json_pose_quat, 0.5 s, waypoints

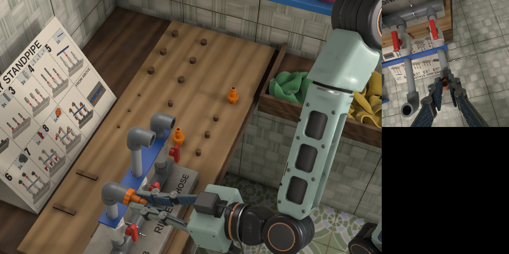R 451 448 314, 91 25 -33, -26 96 -1, 15. Base. Camera 68 777 1156, 40 -48 -78, -77 -63 0
{"arm": {"position": [0.451, 0.448, 0.314], "rotation": [0.572, -0.111, 0.809, 0.073], "gripper": 0.015}, "base": [0.000, 0.000, 0.000]}

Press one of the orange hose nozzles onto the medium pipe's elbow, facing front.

{"arm": {"position": [0.449, 0.448, 0.314], "rotation": [0.581, -0.110, 0.803, 0.073], "gripper": 0.046}}
